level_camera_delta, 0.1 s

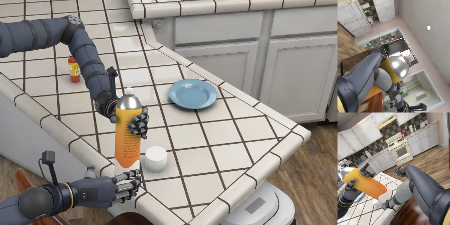R -103 954 911, 29 39 87, 96 -12 -27, 96, tips 15 -13 123, 21 105 124, 4 106 126, -13 107 122, -28 104 102. L -75 883 1022, -16 -40 -90, -99 5 16, 32, tips 15 -12 123, 20 -63 124, 3 -54 124, -12 -60 121, -27 -90 109. Camera 1226, 2 64 77, 100 -3 0

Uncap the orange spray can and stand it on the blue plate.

R491488475500500500500t500500501i500500500m500500500r500500500l500500500 L517505548501496500485t499471496i500516495m501508496r501504499l501501500
